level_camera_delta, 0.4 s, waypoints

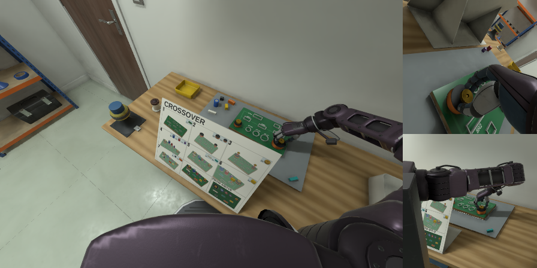R 362 529 301, 0 100 0, -99 0 17, 30, tips 12 18 105, 20 61 105, 6 61 105, -9 33 55, -18 33 50. Base. Camera 601, 0 84 54, 100 0 0

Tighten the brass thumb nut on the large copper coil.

R500500501500457500499t500500500i500500500m500500500r500500500l501500499 B500500500
